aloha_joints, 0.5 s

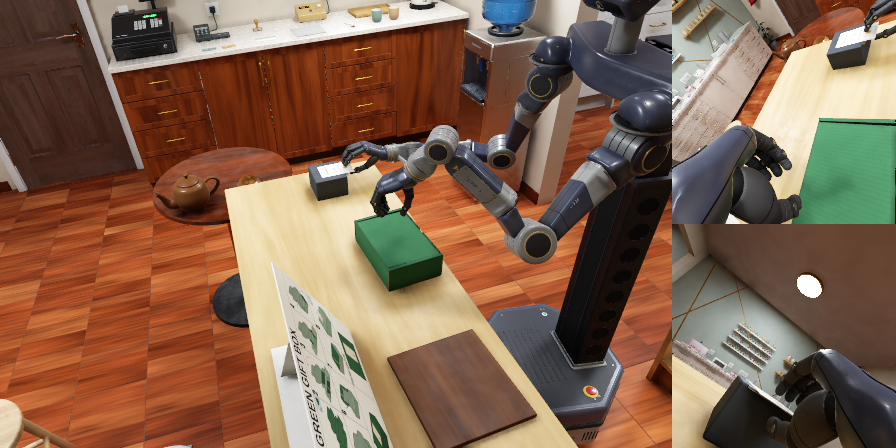R joints 49 26 -34 61 131 -34 -116, 663 -348 77, 87 16 -48, 47 8 88, 26, tips 15 26 124, 21 67 125, 4 67 126, -12 68 122, -27 70 109. L joints 15 59 -29 82 37 -95 -4, 596 108 203, -1 0 -100, -86 51 1, 30, tips 15 -25 124, 21 -69 126, 4 -69 126, -12 -70 122, -27 -72 109. Torso joints 610. Base. Camera 789 1099 914, -3 -80 -60, -99 10 -7
[0.258, 1.027, -0.514, 1.431, 0.649, -1.659, -0.064, 0.31, 0.015, -0.025, 0.124, 0.021, -0.069, 0.126, 0.004, -0.069, 0.126, -0.012, -0.070, 0.122, -0.027, -0.072, 0.109, 0.862, 0.453, -0.589, 1.064, 2.285, -0.594, -2.030, 0.27, 0.015, 0.026, 0.124, 0.021, 0.067, 0.125, 0.004, 0.067, 0.126, -0.012, 0.068, 0.122, -0.027, 0.070, 0.109, 0.610, 0.000, 0.000, 0.000]

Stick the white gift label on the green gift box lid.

[0.258, 1.027, -0.514, 1.431, 0.649, -1.659, -0.064, 0.31, 0.015, -0.024, 0.124, 0.021, -0.070, 0.126, 0.004, -0.069, 0.126, -0.012, -0.069, 0.122, -0.027, -0.072, 0.109, 0.857, 0.455, -0.579, 1.056, 2.296, -0.604, -2.042, 0.25, 0.015, 0.029, 0.124, 0.021, 0.065, 0.125, 0.004, 0.064, 0.126, -0.012, 0.065, 0.122, -0.027, 0.068, 0.109, 0.610, 0.000, 0.000, 0.000]
